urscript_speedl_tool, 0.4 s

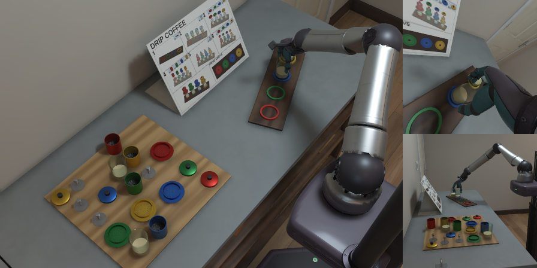R 323 1230 1276, 0 100 0, -11 0 99, 71, tips 16 3 125, 24 90 126, 6 90 126, -10 41 62, -22 40 56. Base. Camera 2180, 0 80 60, 100 0 0

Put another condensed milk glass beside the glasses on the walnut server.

speedl(in_tool([0.008, -0.005, -0.096, 0.00, 0.00, 0.00]), a=5)
rq_move(64)
set_thumb([0.000, 0.000, 0.000])
set_index([0.000, 0.000, 0.000])
set_middle([0.000, 0.000, 0.000])
set_ring([0.000, 0.000, 0.004])
set_little([-0.001, 0.000, 0.003])
set_base([0.000, 0.000, 0.000])
